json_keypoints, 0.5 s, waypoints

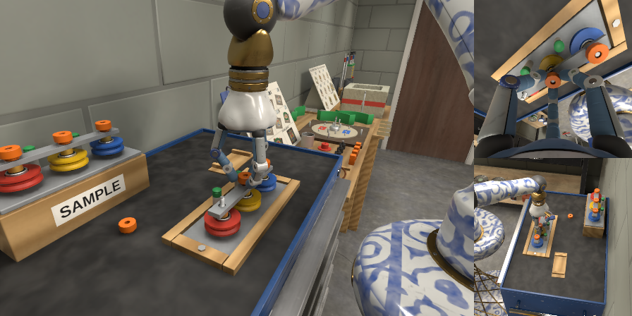R 428 57 74, 0 0 -100, -92 -39 0, 24, tips 0 -20 147, 17 10 147, -17 10 146. Base. Camera 236 433 295, 44 -80 -41, -87 -49 1
{"arm": {"points": [427.3, 57.5, 194.0, 448.1, 65.9, 74.1, 407.4, 48.5, 74.0], "thumb": [0.0, -20.4, 146.5], "index": [17.5, 10.2, 146.6], "middle": [-17.2, 9.9, 146.5]}, "base": [0.0, 0.0, 0.000]}

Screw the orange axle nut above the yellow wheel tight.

{"arm": {"points": [427.3, 57.2, 193.7, 436.5, 48.5, 73.7, 418.4, 66.0, 73.7], "thumb": [0.0, -4.9, 139.5], "index": [-0.3, 0.1, 137.0], "middle": [0.9, -1.8, 136.2]}}
